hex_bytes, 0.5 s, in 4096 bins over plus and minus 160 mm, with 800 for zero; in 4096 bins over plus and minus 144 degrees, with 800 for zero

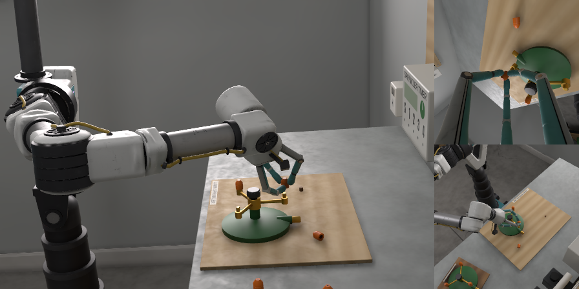R 102 600 1333, 30 79 53, -95 29 10, 12, tips 0 -14 199, 8 4 199, -12 7 200. Base. Camera 718, -3 35 94, 100 8 0

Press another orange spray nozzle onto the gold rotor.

8828638997F58277F9FFE800800800800800800800800800800800800
